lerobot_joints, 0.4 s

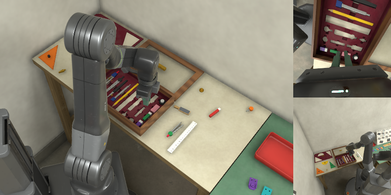R joints -56 25 108 0 47 -91, 318 264 74, -1 0 -100, 56 83 -1, 13. Torso joints 370. Base. Camera 109 -518 1148, 16 59 -79, 97 -25 0
{"j1.pos": -55.6, "j2.pos": 24.9, "j3.pos": 108.3, "j4.pos": 0.3, "j5.pos": 47.1, "j6.pos": -90.8, "grip.pos": 12, "t1.pos": 370.1, "forward.pos": 0.0, "left.pos": 0.0, "turn_left.pos": 0.0}

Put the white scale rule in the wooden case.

{"j1.pos": -46.8, "j2.pos": 23.6, "j3.pos": 109.2, "j4.pos": 0.1, "j5.pos": 47.3, "j6.pos": -65.0, "grip.pos": 25, "t1.pos": 370.1, "forward.pos": -0.2, "left.pos": 0.1, "turn_left.pos": 0.0}
